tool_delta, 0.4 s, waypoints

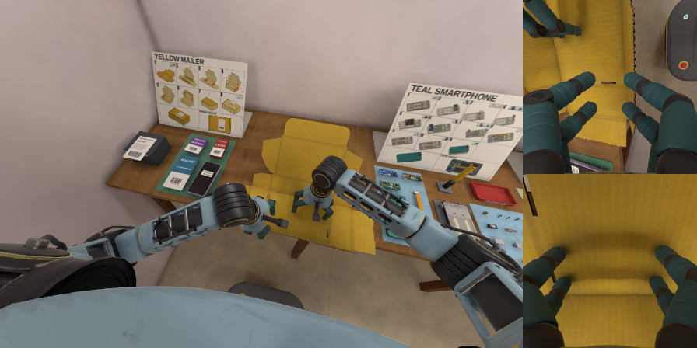R 174 617 279, 0 100 0, -97 0 24, 89, tips 19 -52 130, 19 53 131, -19 53 131, -19 -53 131. L 10 531 210, 29 92 25, -32 34 -88, 28, tips 18 22 131, 19 -22 131, -19 -22 131, -19 22 131. Base. Head 12 55. Camera 629, 0 82 57, 100 0 0

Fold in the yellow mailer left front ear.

R501499511500500500485t499503502i500496502m500498501r500499501 L475519494502526530476t500487497i500517495m500516495r500482495 B500500500
